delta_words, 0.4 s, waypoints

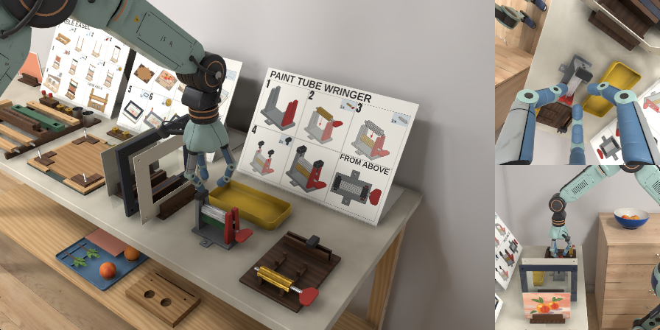R -83 552 842, 2 100 0, 60 -1 80, 36, tips 0 -26 147, 22 13 147, -22 13 146. Base. Camera 697, 0 52 85, 100 0 0

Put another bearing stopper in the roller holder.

R left 23 down 13 away 10 tipleft 1 open 1t500501499i500500500m499500500
